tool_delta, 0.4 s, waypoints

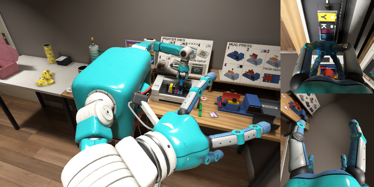R 127 209 216, 80 10 59, 57 -41 -71, 126, tips 0 -73 123, 72 0 123, 0 72 123, -72 0 123. L 307 662 1101, 1 100 0, -46 1 89, 24, tips 0 18 121, 19 0 122, 0 -20 122, -20 0 122. Base. Camera 1665, -1 58 81, 100 1 0

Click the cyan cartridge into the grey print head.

R500500500500500500500t500500500i500500500 L504500527503500502485t500471480i457498457m499543451r543498456 B500500500
